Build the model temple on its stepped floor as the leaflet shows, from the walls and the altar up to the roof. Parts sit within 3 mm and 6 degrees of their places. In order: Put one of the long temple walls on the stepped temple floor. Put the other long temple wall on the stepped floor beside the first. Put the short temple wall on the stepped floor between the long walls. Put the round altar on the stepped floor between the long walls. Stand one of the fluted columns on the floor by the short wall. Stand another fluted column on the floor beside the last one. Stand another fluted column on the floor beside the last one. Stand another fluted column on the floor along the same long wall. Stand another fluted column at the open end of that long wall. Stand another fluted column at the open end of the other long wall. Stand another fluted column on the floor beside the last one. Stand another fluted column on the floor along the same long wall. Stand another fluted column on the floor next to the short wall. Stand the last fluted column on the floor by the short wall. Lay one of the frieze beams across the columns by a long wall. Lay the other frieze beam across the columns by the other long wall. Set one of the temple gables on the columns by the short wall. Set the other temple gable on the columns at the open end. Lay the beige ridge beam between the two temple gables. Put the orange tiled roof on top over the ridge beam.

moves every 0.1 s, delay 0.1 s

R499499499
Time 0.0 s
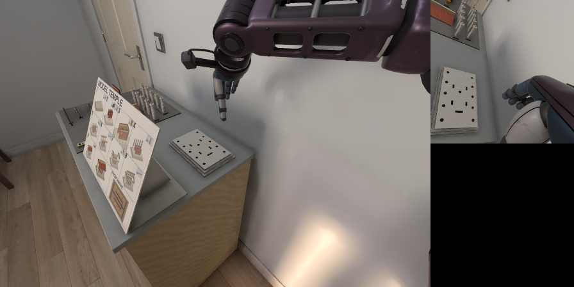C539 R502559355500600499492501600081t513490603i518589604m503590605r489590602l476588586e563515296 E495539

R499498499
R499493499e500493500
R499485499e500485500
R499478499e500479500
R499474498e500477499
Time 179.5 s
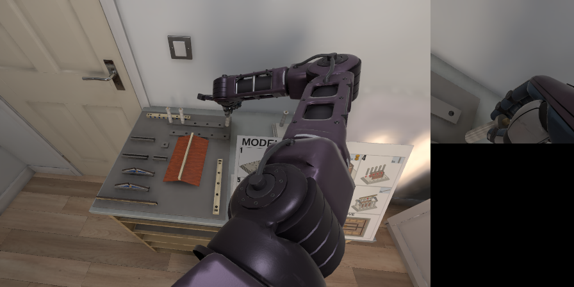C550 R514627390503600504535495593009t513528605i520549605m505550605r491534553l482533548e558556333 E444550

R552495473499513500500e527475476
R552494472499514500500
R552494473499515500500
R551494473499515499500
R550494474499515499500
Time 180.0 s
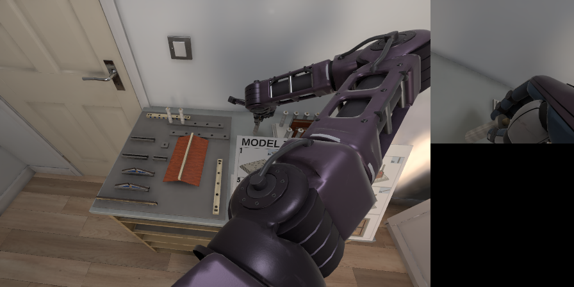C550 R541624376504600503556496583009t513528605i520549605m505550605r491534553l482533548e571542321 E444550

R551494475499516499500
R552493477500517500500
R551493480500518499500
R547494485500519499500
R541496492499520499500
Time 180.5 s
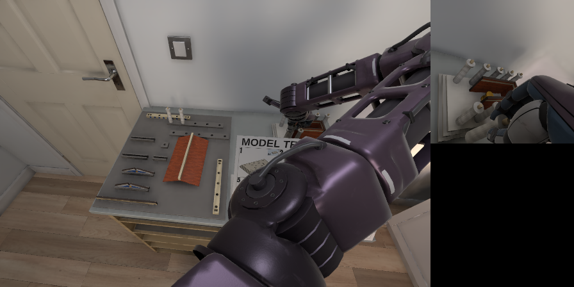C550 R568621364505600501578496563009t513528605i520549605m505550605r491534553l482533548e577532308 E444550

R536497498499520499500
R530500505499520498500
R524504513500519498500
R517512519500518498500
R510520522500516498500
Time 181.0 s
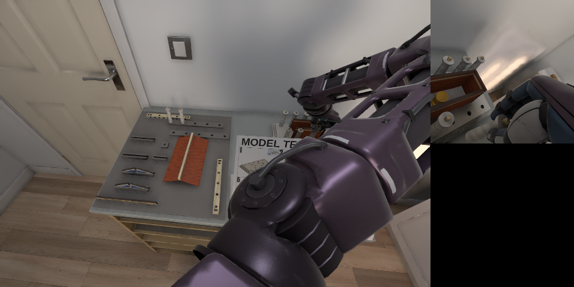C550 R587621364506600498595495532009t513528605i520549605m505550605r491534553l482533548e577533309 E444550

R504524519500512499500
R500523511500507499500
R499516504500503499500
R499507501
hold
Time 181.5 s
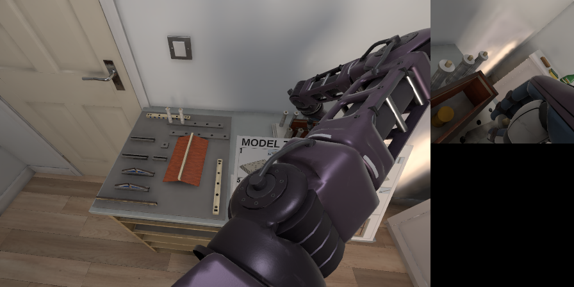C550 R590631371507600496599494514009t513528605i520549605m505550605r491534553l482533548e572543319 E444550

hold
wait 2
R498499499
R497499500
hold
hold
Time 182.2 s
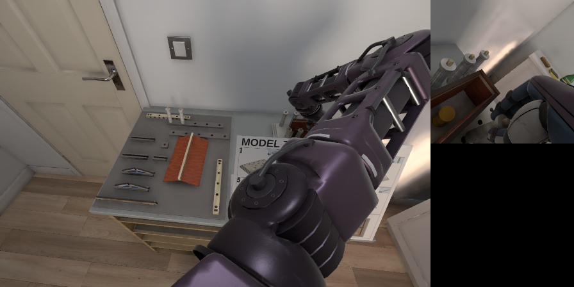C550 R590632372507600497599493514009t513528605i520549605m505550605r491534553l482533548e572543320 E444550

hold
R499502501498500500500
R498504502497501500500
R498504502
R498503500499500499500
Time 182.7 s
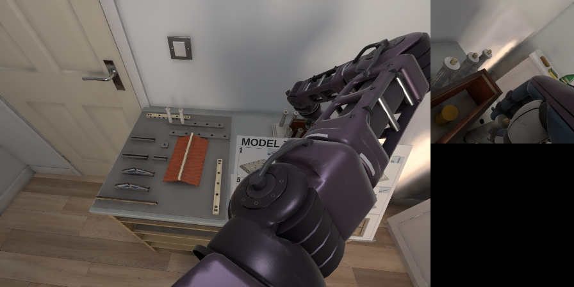C550 R590633373507600494599494514009t513528605i520549605m505550605r491534553l482533548e571545321 E444550

R499503499
R499503499
hold
hold
hold
